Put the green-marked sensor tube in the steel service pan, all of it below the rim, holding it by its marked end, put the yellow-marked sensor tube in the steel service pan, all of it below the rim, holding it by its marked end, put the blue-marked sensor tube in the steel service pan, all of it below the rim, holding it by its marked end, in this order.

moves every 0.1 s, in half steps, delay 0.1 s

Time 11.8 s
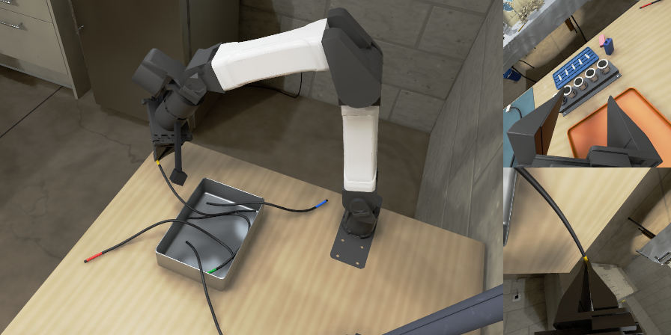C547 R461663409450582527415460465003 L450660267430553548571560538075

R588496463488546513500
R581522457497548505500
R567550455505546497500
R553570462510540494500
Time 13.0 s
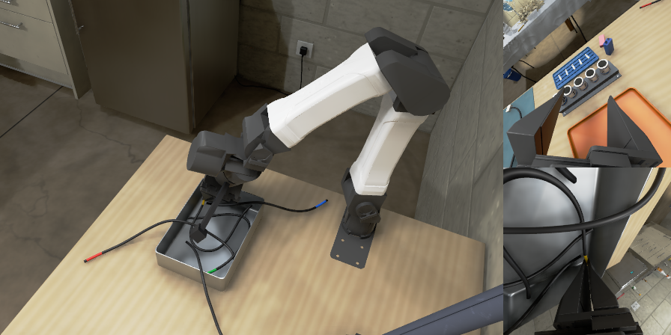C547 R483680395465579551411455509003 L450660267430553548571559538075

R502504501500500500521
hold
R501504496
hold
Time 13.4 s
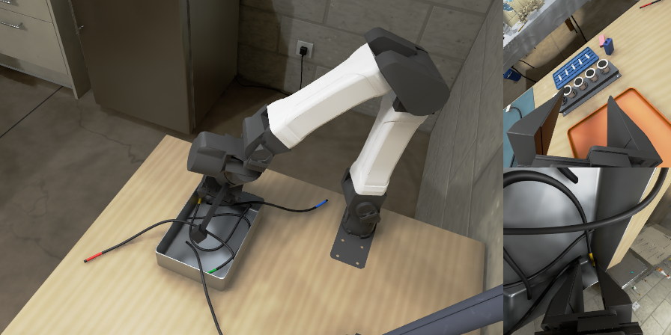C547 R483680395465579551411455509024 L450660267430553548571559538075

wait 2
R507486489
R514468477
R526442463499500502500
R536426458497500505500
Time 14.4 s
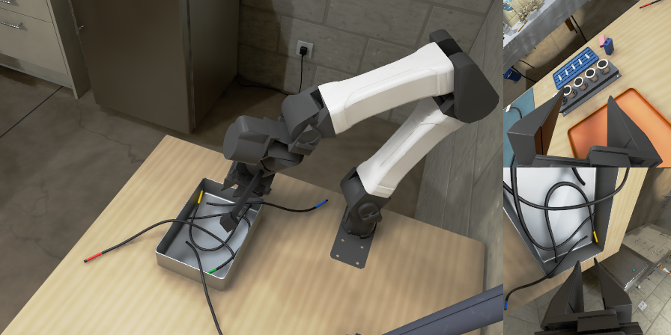C547 R500663389456580541418445518024 L450660267430553548571559538075

R614498538474508504500
R615512534477510484500
R617524528476516465500
R614532521471524451500
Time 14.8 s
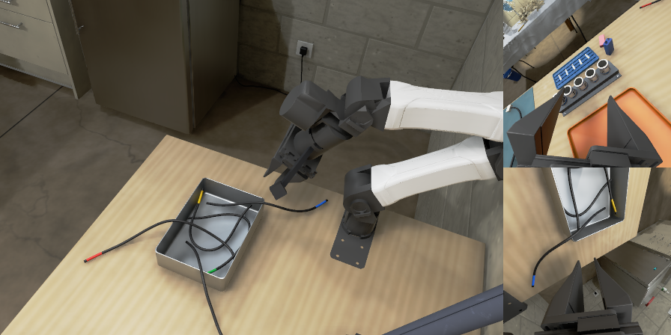C547 R522665397465588532417455533024 L450660267430553548571560538075

R605534517464530441500
R588536512460534438500
R570534508461532442500
R551526503468524457500
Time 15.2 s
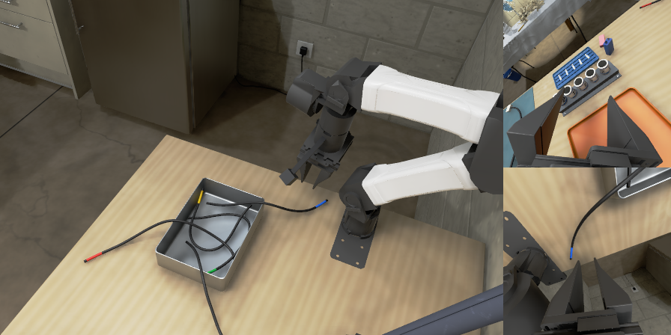C547 R540672400508599511418501557024 L450660267430553548571559538075

R529514499480514474500
hold
R502500501
hold
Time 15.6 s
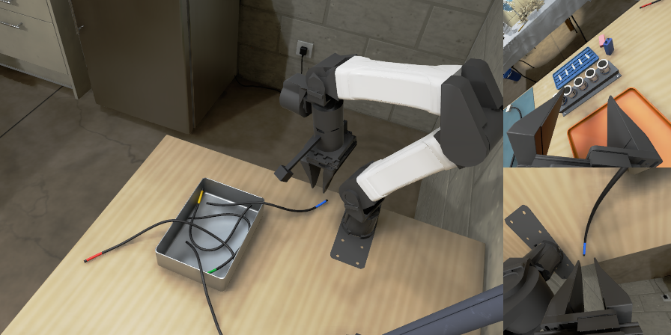C547 R544674399519598501422515561024 L450660267430553548571560538075

R502502501499502498497
R506516493496500493500
R508534486492500490500
R508548486492500490500
R506548491494500492500
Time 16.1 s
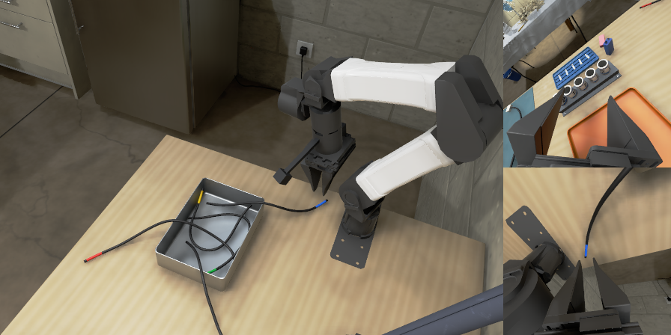C547 R545679398524597498423520560021 L450660267430553548571559538075

R503538497
R502526499
R502514499
hold
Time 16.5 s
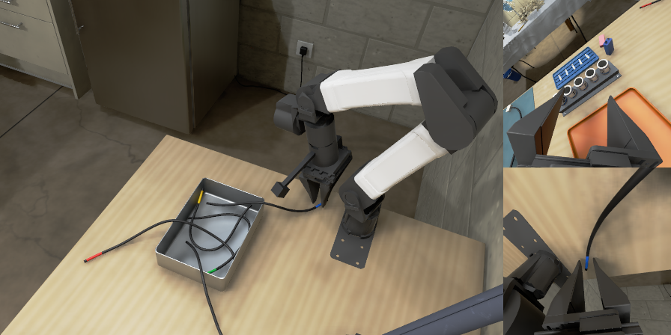C547 R545685397526597496423523560021 L450660267430553548571559538075

hold
R502510499501500498479
R500514500
R503512497
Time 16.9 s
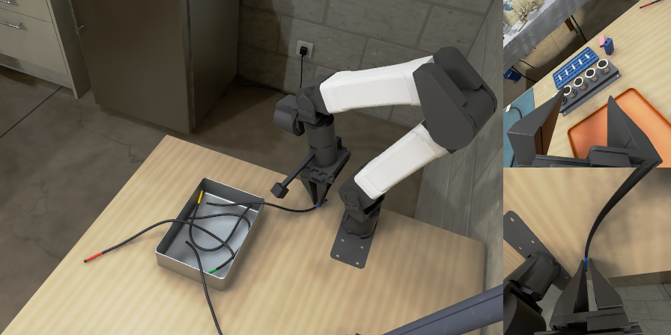C547 R545685398525597497423522560003 L450660267430553548571559538075

hold
hold
R493484494501486504500
R481458495505472512500
R463440499510456519500
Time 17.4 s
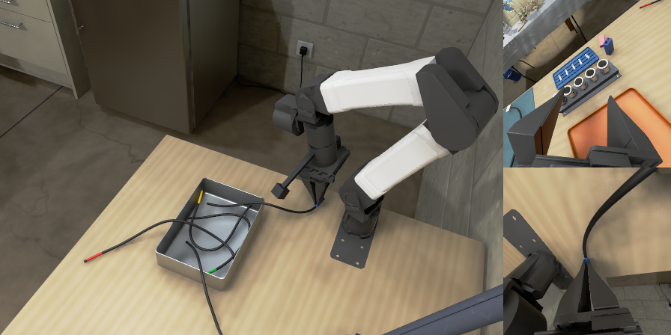C547 R543682396523597500417520553003 L450660267430553548571559538075

R450434503514444524500
R440436501517434523500
R436442498518430519500
R435450496520430511500
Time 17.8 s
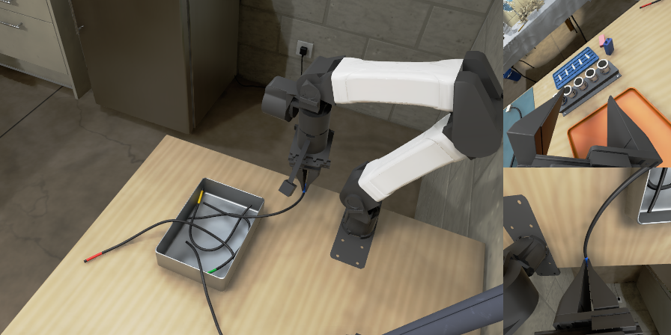C547 R532670397504599516401502516003 L450660267430553548571559538075

R437460494523430508500
R434468493524430504500
R431474495526432503500
R429480496527432501500
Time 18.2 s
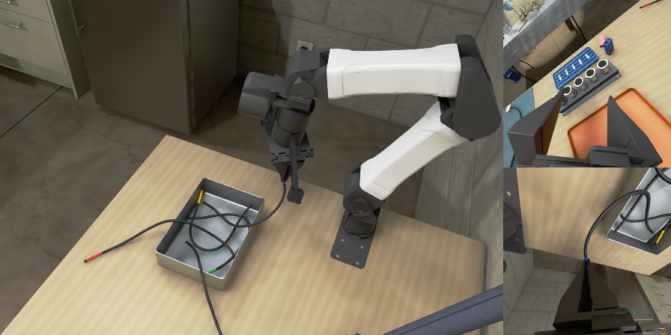C547 R519663396490595530405500469003 L450660267430553548571559538075

R429486496529430499500
R431494497528432495500
R433502495527432492500
R435514496528434489500
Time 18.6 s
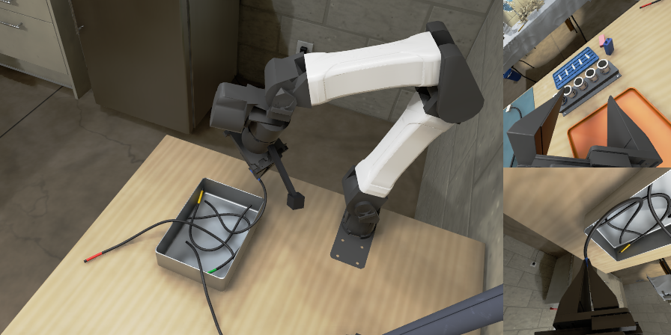C547 R506662395477589539429512431003 L450660267430553548571559538075

R437526496529434485500
R441542497530438481500
R445556496530442481500
R459566498525454482500
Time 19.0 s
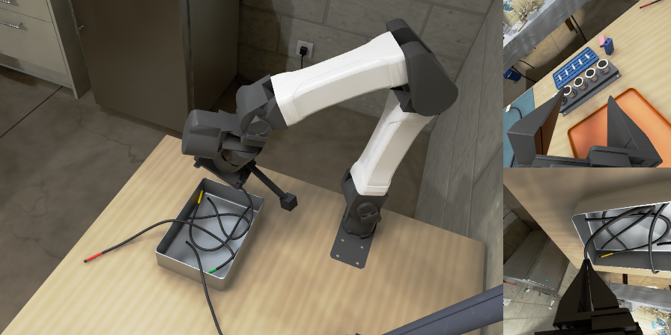C547 R496668394469584544461531413003 L450660267430553548571559538075

R478566498518472486500
R490554499513484489500
R496536499508492494500
R498518499
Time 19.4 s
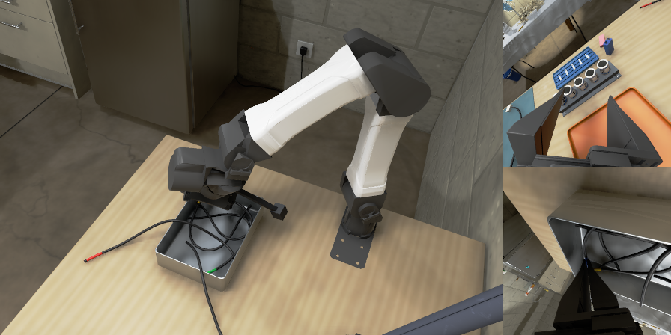C547 R491680394468582548481544412003 L450660267430553548571560538075

hold
R502504501
R502504501
R502504499501498498521
hold
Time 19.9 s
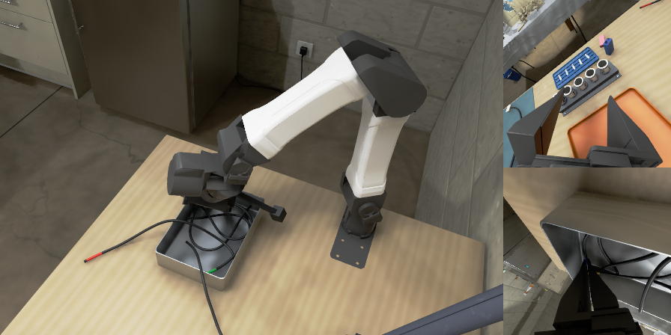C547 R491681394468582548481544412006 L450660267430553548571559538075

hold
hold
R502500499
R506488491
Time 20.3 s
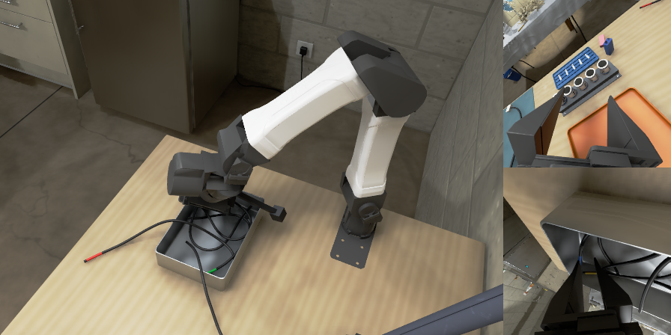C547 R491681394468582548481544412024 L450660267430553548571559538075

R513472481
R520444464
R526420455498498506500
R529410460490490514500
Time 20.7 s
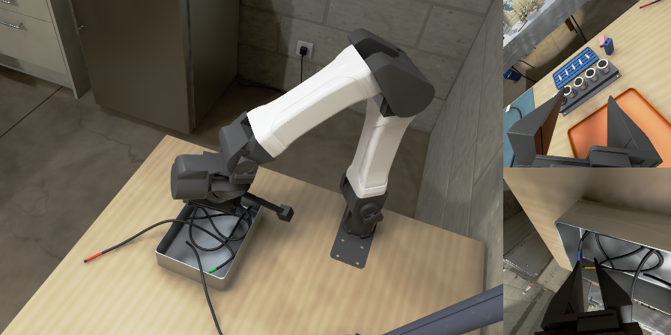C547 R495672388468582547482544412024 L450660267430553548571559538075

R532410473480482520500
R531414485472472528500
R532422490467466531500
R531438493470470527500
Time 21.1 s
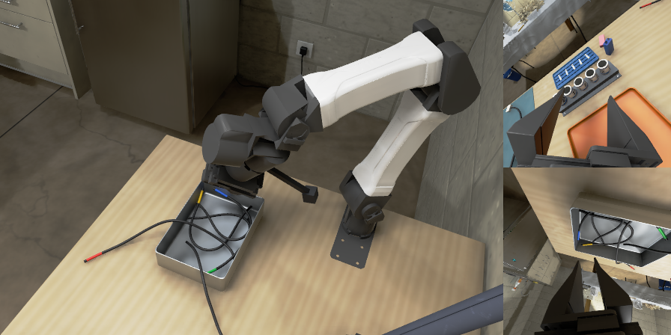C547 R500654384447580526491525404024 L450660267430553548571560538075

R522454495478478521500
R513476497487486511500
hold
hold
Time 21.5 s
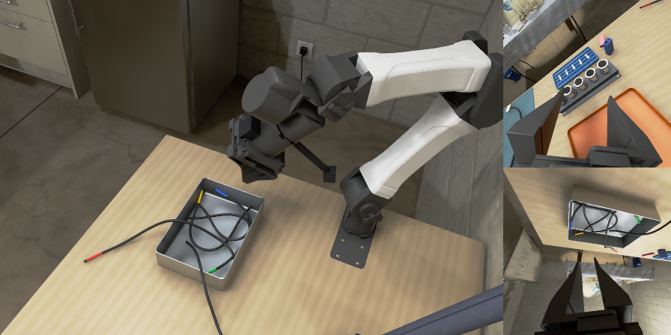C547 R503648383437577512499515401024 L450660267430553548571560538075

hold
hold
hold
hold
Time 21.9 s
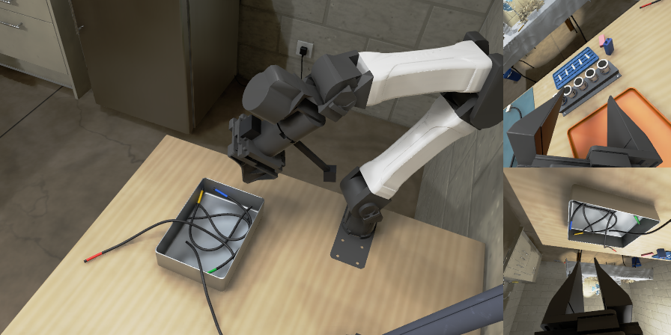C547 R503648383437577511500514401024 L450660267430553548571559538075

hold
hold
hold
hold
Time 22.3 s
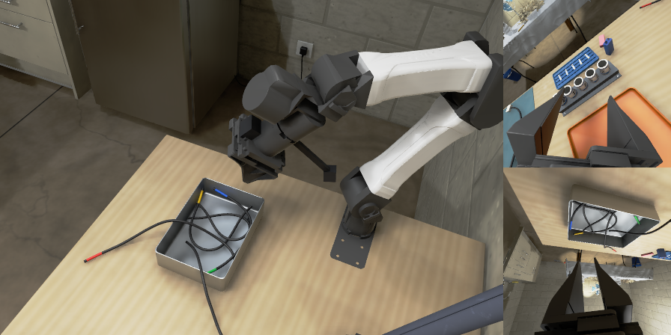C547 R503648383437577511500514401024 L450660267430553548571559538075

done
